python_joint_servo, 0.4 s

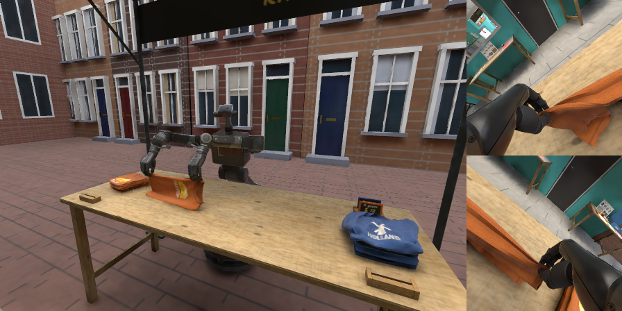R joints 116 49 -102 89 77 -63 44, 629 -270 131, -2 0 -100, 100 0 -2, 0, tips 17 44 122, 22 59 126, 4 56 125, -13 52 122, -28 54 110. L joints 113 23 -94 77 72 -74 58, 653 84 164, -1 1 -100, -100 -1 1, 1, tips 16 -42 123, 20 -59 126, 3 -57 125, -12 -52 122, -28 -53 109. Torso joints 186. Base. Camera 1568 746 545, -88 -41 -22, -42 91 0
right.servo_j([2.028, 0.855, -1.786, 1.548, 1.340, -1.107, 0.770])
right.gripper.move(0.000)
right.move_thumb(0.017, 0.044, 0.122)
right.move_index(0.022, 0.059, 0.126)
right.move_middle(0.004, 0.056, 0.125)
right.move_ring(-0.013, 0.052, 0.122)
right.move_little(-0.028, 0.054, 0.110)
left.servo_j([1.980, 0.396, -1.637, 1.344, 1.257, -1.296, 1.006])
left.gripper.move(0.001)
left.move_thumb(0.016, -0.042, 0.123)
left.move_index(0.020, -0.059, 0.126)
left.move_middle(0.003, -0.057, 0.125)
left.move_ring(-0.012, -0.052, 0.122)
left.move_little(-0.028, -0.053, 0.109)
torso.move(0.186)
base.move(0.000, 0.000, 0.000)

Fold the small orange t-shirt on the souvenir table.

right.servo_j([2.037, 0.816, -1.765, 1.467, 1.372, -1.124, 0.718])
right.move_thumb(0.018, 0.059, 0.116)
right.move_index(0.021, 0.046, 0.120)
right.move_middle(0.004, 0.052, 0.122)
left.servo_j([1.993, 0.350, -1.615, 1.225, 1.283, -1.301, 0.924])
left.gripper.move(0.000)
left.move_thumb(0.018, -0.059, 0.116)
left.move_index(0.020, -0.045, 0.121)
left.move_middle(0.004, -0.051, 0.122)
left.move_ring(-0.012, -0.051, 0.122)
left.move_little(-0.028, -0.054, 0.109)
